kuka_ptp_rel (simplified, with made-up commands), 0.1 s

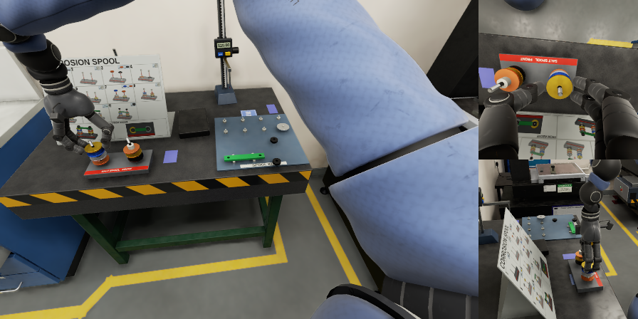R joints 118 -1 -114 82 -69 30 98, 781 192 104, 0 1 -100, 24 97 1, 49, tips 0 -37 177, 15 35 178, -15 35 178. Torso joints 510. Base. Camera 133 -33 530, 67 -27 -69, -38 -93 0

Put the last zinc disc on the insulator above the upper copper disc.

PTP_REL {A1 1.40, A2 0.35, A3 -0.12, A4 0.21, A5 -0.15, A6 1.31, A7 -0.27}
GRIP(50.6)
